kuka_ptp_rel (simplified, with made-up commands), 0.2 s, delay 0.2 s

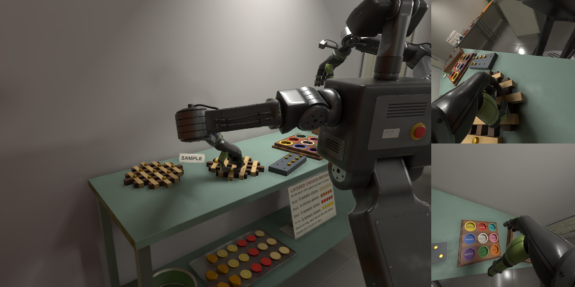R joints 117 36 -84 109 -98 93 -108, 463 -104 328, 1 0 -100, 100 0 1, 96, tips 15 -12 123, 21 106 124, 4 106 125, -13 107 122, -28 104 102. L joints 25 84 -42 105 121 -70 -89, 324 349 20, 1 -4 -100, 10 99 -4, 2, tips 17 -34 106, 19 -57 109, 7 -45 62, -10 -43 56, -22 -42 51. Torso joints 415. Base. Camera -663 638 484, 92 -21 -32, -22 -98 0

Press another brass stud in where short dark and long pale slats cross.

R: PTP_REL {A1 -0.01, A2 -0.04, A3 -0.01, A4 -0.08, A5 0.00, A6 0.00, A7 -0.04}
L: PTP_REL {A1 -0.15, A2 -0.28, A3 -0.13, A4 -0.33, A5 -0.17, A6 0.11, A7 -0.26}
L: GRIP(0.0)
L: SET_index({index_x 0.0, index_y -1.0, index_z 0.7})
